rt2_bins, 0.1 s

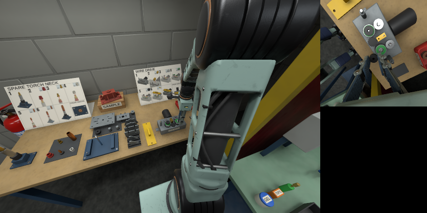R 381 -142 965, 0 0 -100, 96 -29 0, 24. Base. Camera -1 111 1478, 71 -22 -67, -29 -96 0

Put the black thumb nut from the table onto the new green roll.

0 133 128 130 128 127 165 255 128 128 128
